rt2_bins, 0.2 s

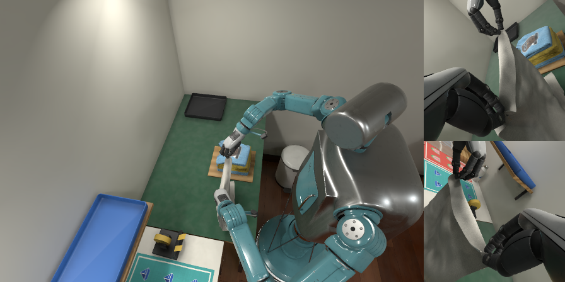R 455 -118 305, 14 5 -99, 71 69 14, 0, tips 16 42 123, 21 56 125, 4 55 124. L 455 117 277, 13 -6 -99, -49 86 -12, 0, tips 15 -42 122, 21 -56 125, 4 -55 124. Base. Camera 373 497 1195, 16 -60 -78, -98 -19 -5

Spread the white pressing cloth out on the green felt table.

0 139 128 119 128 128 128 255 128 128 128 128 128 128 128 128 128 139 128 120 128 127 128 255 128 128 128 128 128 128 128 128 128 128 128 128
